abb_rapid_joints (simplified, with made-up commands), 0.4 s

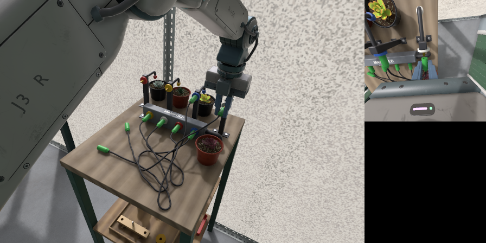R joints 16 53 -7 64 6 63 -9, 675 -225 121, 0 0 -100, -25 -97 0, 14. Torso joints 541. Camera 136 -206 477, 78 14 -61, 22 -97 6
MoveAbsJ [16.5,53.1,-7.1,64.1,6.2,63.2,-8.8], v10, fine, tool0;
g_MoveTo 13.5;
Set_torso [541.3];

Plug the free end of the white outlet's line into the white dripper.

MoveAbsJ [16.5,55.0,-7.1,60.5,6.0,64.5,-8.4], v40, fine, tool0;
g_MoveTo 0.0;
